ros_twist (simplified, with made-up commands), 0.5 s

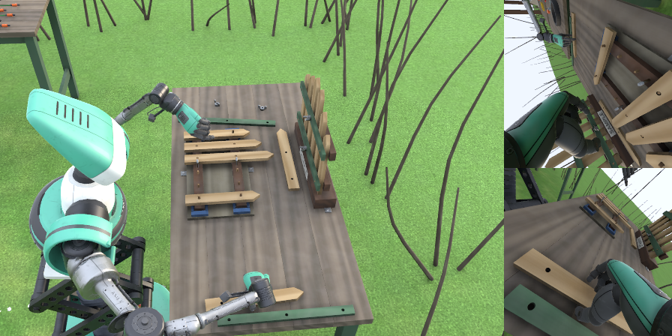R 510 -239 21, 0 0 -100, -5 100 0, 35, tips 15 13 124, 15 81 126, 6 44 74, -10 40 67, -21 39 59. L 414 354 202, 77 30 -57, -24 96 18, 33, tips 15 -14 124, 15 -80 125, 6 -43 74, -10 -40 66, -21 -39 60. Base. Camera 397 -1059 1405, 9 70 -70, 99 -10 2

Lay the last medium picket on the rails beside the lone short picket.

right_twist: {linear: {x: 0.012, y: 0.002, z: -0.008}, angular: {x: 0.00, y: 0.00, z: 0.00}}
right_gripper: {position: 0.034}
right_thumb: {thumb_x: 0.000, thumb_y: 0.006, thumb_z: 0.000}
right_index: {index_x: 0.000, index_y: -0.005, index_z: 0.000}
right_middle: {middle_x: 0.000, middle_y: 0.000, middle_z: 0.000}
right_ring: {ring_x: 0.000, ring_y: 0.000, ring_z: 0.000}
right_little: {little_x: 0.000, little_y: 0.000, little_z: 0.000}
left_twist: {linear: {x: 0.000, y: 0.000, z: 0.000}, angular: {x: 0.00, y: 0.00, z: 0.00}}
left_gripper: {position: 0.033}
left_thumb: {thumb_x: 0.000, thumb_y: 0.000, thumb_z: 0.000}
left_index: {index_x: 0.000, index_y: 0.000, index_z: 0.000}
left_middle: {middle_x: 0.000, middle_y: 0.000, middle_z: 0.000}
left_ring: {ring_x: 0.000, ring_y: 0.000, ring_z: 0.000}
left_little: {little_x: 0.000, little_y: 0.000, little_z: 0.000}
cmd_vel: {linear: {x: 0.000, y: 0.000}, angular: {z: 0.000}}
